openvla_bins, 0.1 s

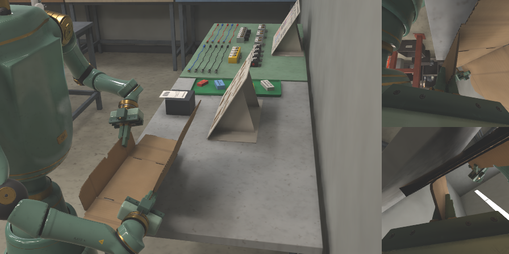R -111 197 1212, 22 -39 89, -90 -43 4, 3. L -229 55 1444, -6 89 -45, 93 -11 -34, 3. Base. Camera 805, -4 -89 -45

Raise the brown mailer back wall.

127 133 130 123 134 112 0 127 139 132 126 129 120 1 128 128 128
